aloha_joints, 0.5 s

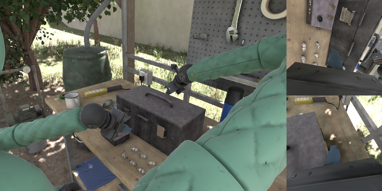R joints -44 130 29 104 -76 21 -2, 879 -363 176, 60 32 -74, 62 -77 17, 0. L joints 61 20 -70 129 -148 83 -38, 614 -175 118, 57 -51 -64, 48 -43 77, 0. Torso joints 656. Camera -60 -255 602, 90 3 -43, 4 -100 2
[1.070, 0.351, -1.217, 2.243, -2.580, 1.453, -0.672, 0.00, -0.766, 2.270, 0.503, 1.816, -1.331, 0.367, -0.028, 0.00, 0.656]

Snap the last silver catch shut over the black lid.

[1.032, 0.528, -1.177, 2.187, -2.512, 1.261, -0.805, 0.00, -0.860, 2.436, 0.558, 1.705, -1.287, 0.325, 0.037, 0.00, 0.656]
